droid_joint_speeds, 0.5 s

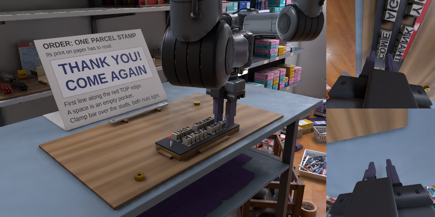R joints 7 2 31 85 -35 -92 -84, 429 -415 877, 0 0 -100, 100 -3 0, 28. L joints -1 1 -69 90 29 -89 128, 206 -89 849, 0 0 -100, 100 -3 0, 28. Torso joints 594. Base. Camera -245 574 1177, 68 -65 -34, -70 -72 -3

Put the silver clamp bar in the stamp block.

[-0.05, -0.06, -0.34, 0.07, 0.10, 0.00, 0.25, 0.64, 0.01, 0.06, 0.32, 0.18, -0.48, -0.14, -0.80, 0.64, 0.000, 0.000, 0.000, 0.000]
